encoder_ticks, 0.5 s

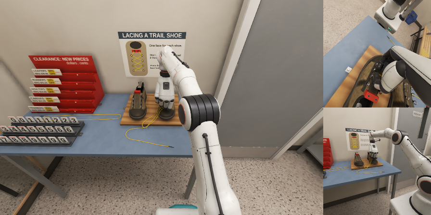R joints -13 41 50 -43 130 145, 690 129 82, 38 2 -93, -93 -1 -38, 4, tips 25 48 155, 25 86 157, 9 62 105, -14 57 94, -30 56 84. Torso joints 309. Base. Camera 28 159 587, 78 1 -63, 2 -100 0
1906,2509,2620,1557,3527,3699,4,25,48,155,25,86,157,9,62,105,-14,57,94,-30,56,84,309,0,0,2048

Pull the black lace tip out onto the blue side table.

1904,2514,2617,1554,3529,3701,0,25,53,154,26,80,156,9,62,106,-14,57,94,-30,56,84,309,0,0,2048
